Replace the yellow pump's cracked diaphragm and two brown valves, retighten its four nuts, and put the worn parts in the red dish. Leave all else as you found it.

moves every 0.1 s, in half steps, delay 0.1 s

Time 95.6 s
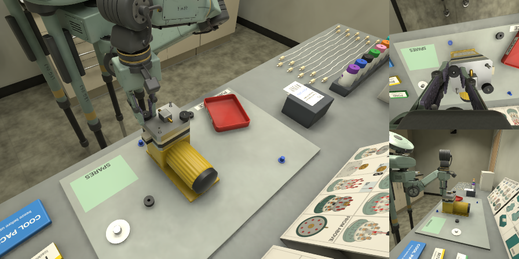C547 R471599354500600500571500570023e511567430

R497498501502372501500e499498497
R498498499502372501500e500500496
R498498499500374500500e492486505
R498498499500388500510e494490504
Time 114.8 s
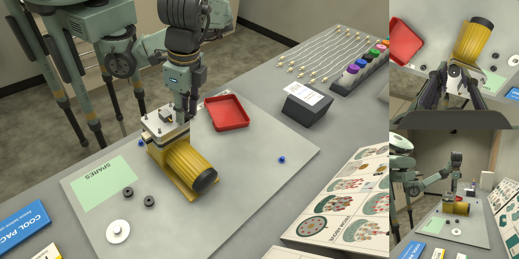C547 R495599355500600500435500424030e517576434

R499500502500626500500e501504496
R499500502500612500488
R500500500500526500500
R501500498500436500500
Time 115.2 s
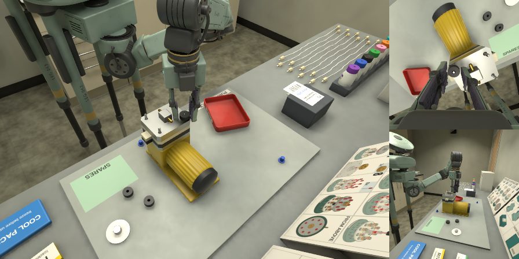C547 R495600355500600500400500493027e518579433

R500498500501384498500e476446529
R500498500501374498500
R500498500501374498500e480460520
R500498500500372500490e488478510
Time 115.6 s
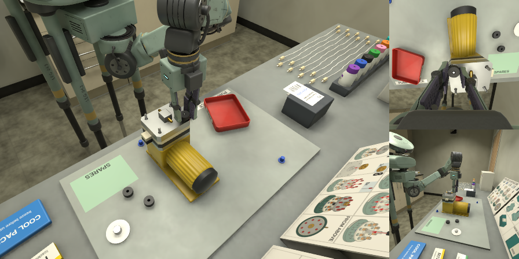C547 R495600355500600500433500426024e513569438

R502498501500370500500e492486505
R502498501500372500500e497496501
R502498501501372498500e503504497
R502498501501390498510e501500498
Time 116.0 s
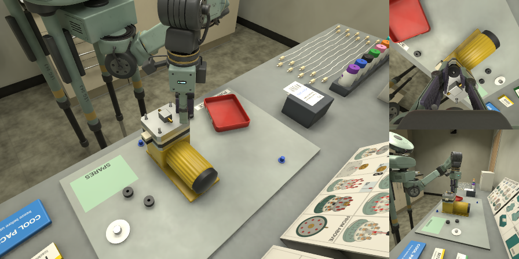C547 R495600355500600500517500401023e513568438

R502498501500472500506
R499498502502564501500
R498502499502616501500
R499502497500626500500e517536478
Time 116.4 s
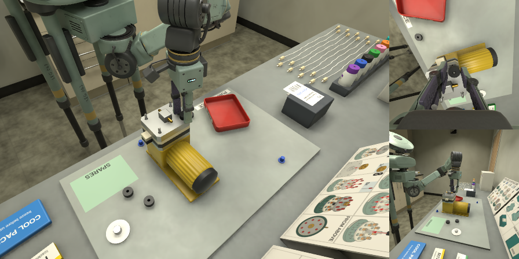C547 R495599355500600500520500402030e516574435

R500500500500628500500e508520490
R499500502500626500500e501502498
R498500499500626500500e499496502
R500500500500628500500e504508495
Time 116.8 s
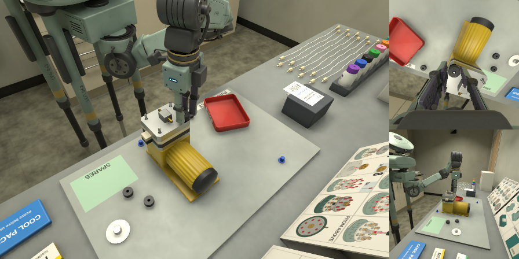C547 R495600355500600500435500424029e517576434

R499500502500626500500e504510495
R500502500500612500489e504512495
R500500500500526500500
R500500500500436500500
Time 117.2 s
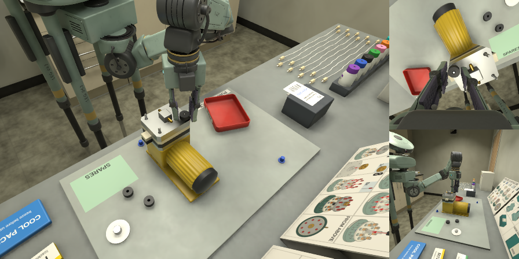C547 R495600355500600500400500493026e517577433

R500498500500384500500e474446529
R500498500500374500500
R500498500500374500491e481464516
R500498500500372500500e494488504
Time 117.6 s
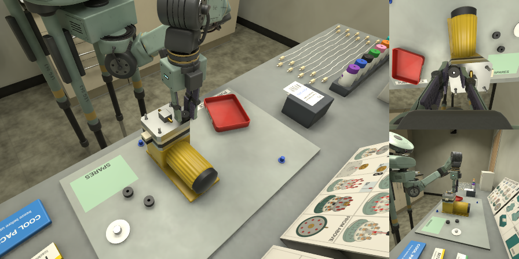C547 R495600355500600500434500425023e512568438

R500498500500374500500e501500498
R500498500500370500500e498496499
R502498501502372501500e498498499
R502498501502382501500e497496501
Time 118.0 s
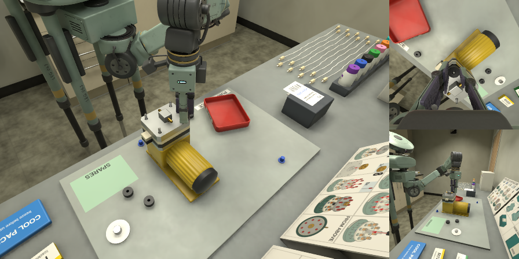C547 R495600355500600500517500401023e512568439

R502498501502422501500
R500498500500466500500e499498497
hold
hold
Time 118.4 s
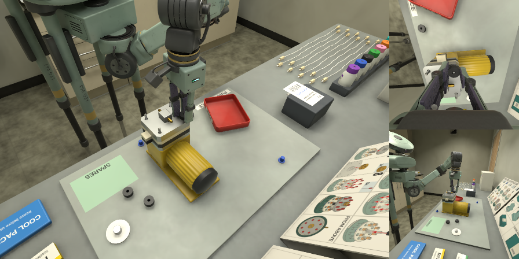C547 R495600355500600500559500420023e512567439

R500498500500552500510
R500498500502602501507
R500500500502626501500
R500502500500624500500e513528483
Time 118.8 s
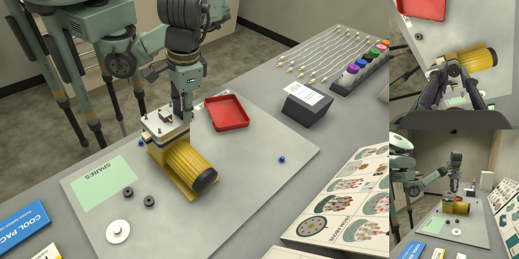C547 R495599355500600500518500402030e516575434

R499502502500626500500e503508497
R499500502500626500500e501502498
R498500499500628500500e501504496
R500500500500626500500e503506497
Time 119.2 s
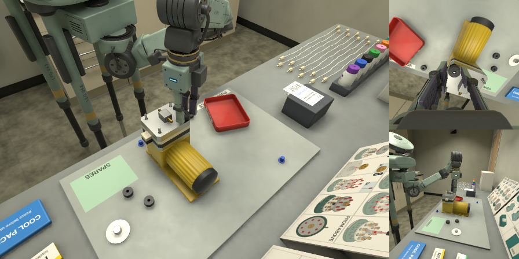C547 R495599355500600500435500424030e517576434

R499500502500626500500e503504499
R499500502500610500488
R500500500500530500500
R501500498500436500500e485468516
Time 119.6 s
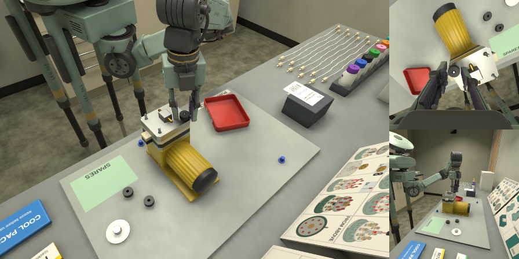C547 R495599355500600500400500493029e518578433

R500498500500384500500
R500498500500372500500
R500498500500372500500e478460518
R500498500500372500500e486476510
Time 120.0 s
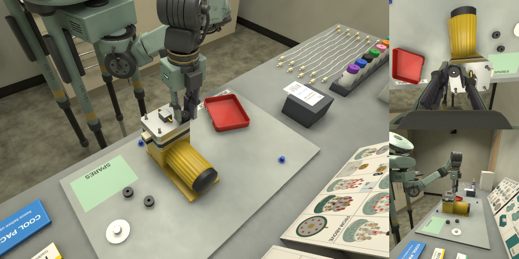C547 R495600355500600500434500425024e513569438

R502498501500374500490e495492502
R502498501500372500500e501500498
R502498501501372498500e503504497
R502498501503392499510
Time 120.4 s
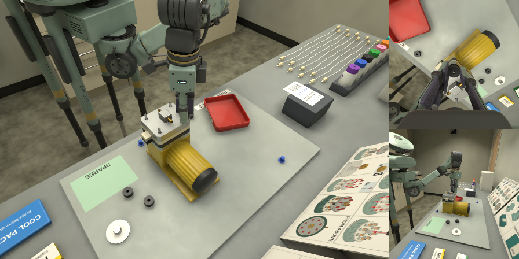C547 R495599355500600500517500401024e512568438

R502498501502470501506e505508493
R499500502500562500500
R498502499499616502500
R498502499500626500500e521546474
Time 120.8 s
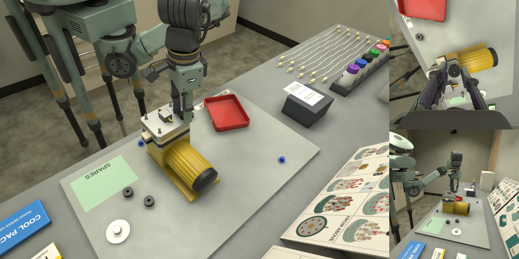C547 R495599355500600500519500402030e515573435

R498500499500626500500e510524485
R500500500500626500500e501502498
R500500500500628500500e499496502
R499500502500628500500e501502498
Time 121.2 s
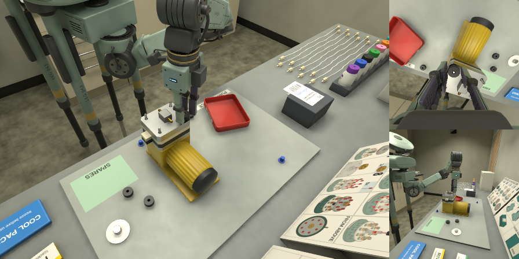C547 R495599355500600500436500423030e517576434

R499500502500628500500e505512493
R500500500500610500489e504508495
R500500500500526500500
R500500500500436500500e483462522
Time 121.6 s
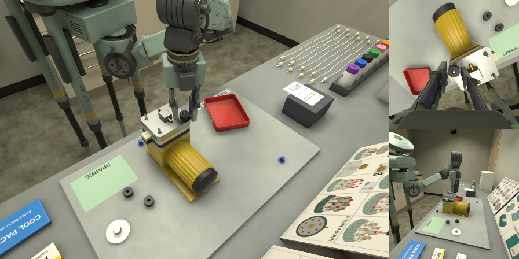C547 R495599355500600500400500493027e517577433

R500500500500384500500
R500500500500372500500
R500500500500372500491e482468514
R500500500502372501500e494490504
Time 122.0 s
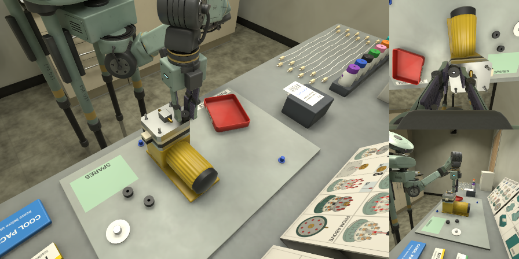C547 R495599355500600500434500425023e512568438

R502500501502374501500e498498499
R502500501501370498500e500498500
R502500501501372498500e498498499
R502500501502390501510e505508493
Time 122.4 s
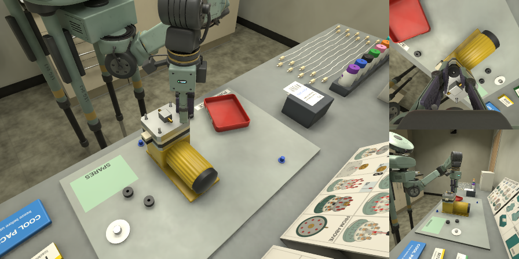C547 R495599355500600500518500402023e512568438

R499500502502472501507e517530483
R499500502500564500500
R499500502500616500500
R499500502500628500500e511526483
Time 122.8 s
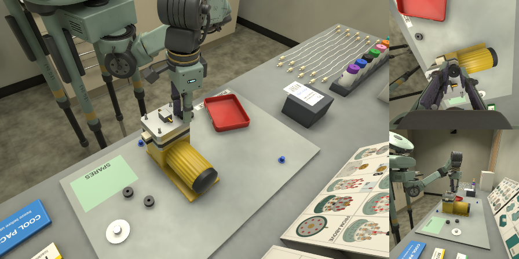C547 R495599355500600500520500402023e516576434

R500500500500630500500e501504496
R500500500500628500500e498498499
R498500499500626500500e501502498
R500500500500626500500e499498502
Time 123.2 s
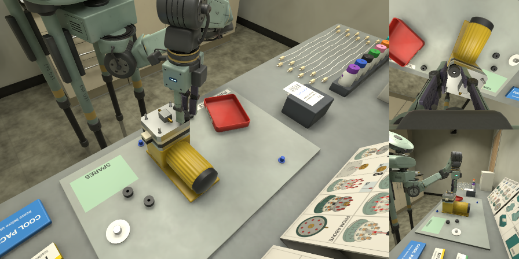C547 R495599355500600500435500424030e517577434

R499498502500624500500e505510493
R499500502500610500488e508520486
R500502500500528500500
R501500498500438500500
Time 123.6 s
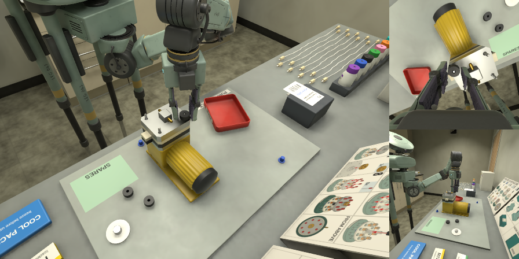C547 R495599355500600500400500493029e518579433

R498498499500382500500e476446529
R500498500500372500500
R500498500500370500500e474450524
R502498501500372500492e486476510
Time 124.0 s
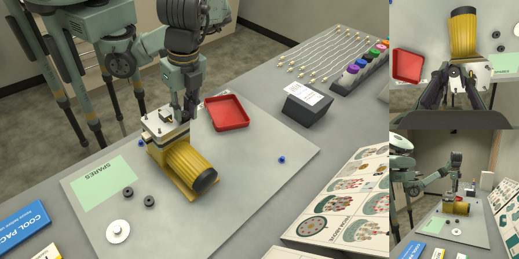C547 R495600355500600500434500425023e513568438

R502498501500374500500e495492502
R502498501500372500500e501500498
R502498501500372500500e498496499
R502498501502390501510e499498497
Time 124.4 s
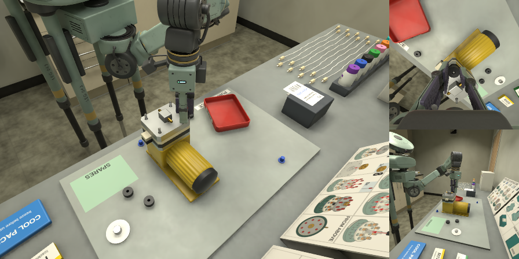C547 R495599355500600500517500401023e512567439

R502498501502472501507
R500498500500564500500
R500500500500616500500
R498502499500628500500e519540477
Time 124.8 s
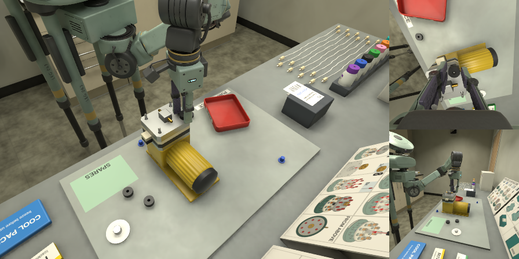C547 R495599355500600500520500402030e515573435

R498502499500628500500e509522486
R497500501500628500500e501504496
R499500502500628500500e499498502
R500500500500628500500e503508497
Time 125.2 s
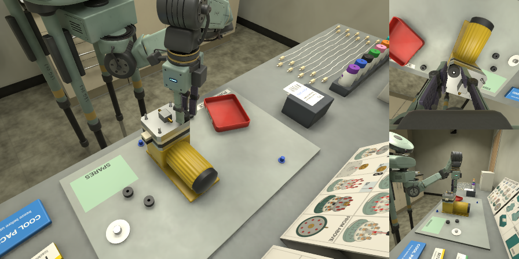C547 R495599355500600500435500424030e516576434

R500500500500626500500e504510495
R500500500500620500500e505514491
R500500500500578500500
hold
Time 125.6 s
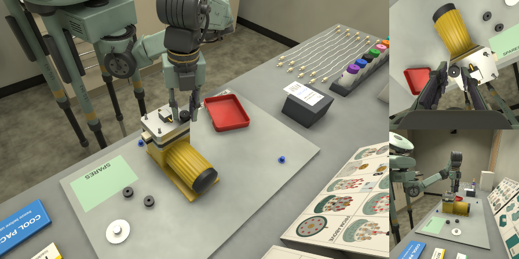C547 R495599355500600500400500498030e518579432

R500500500
hold
R499498502500500500500
R500500500
R500500500500474500488
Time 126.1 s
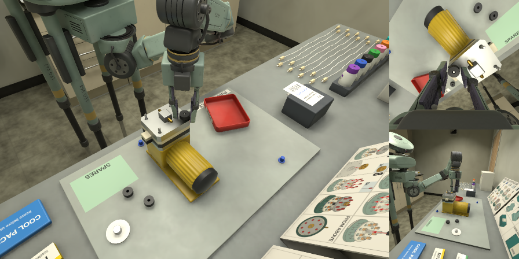C547 R495599355500600500400500504030e518579432

R500500500500426500500
R500500500500388500500e477448528
R500500500500376500500
R501500498500372500500e477456521
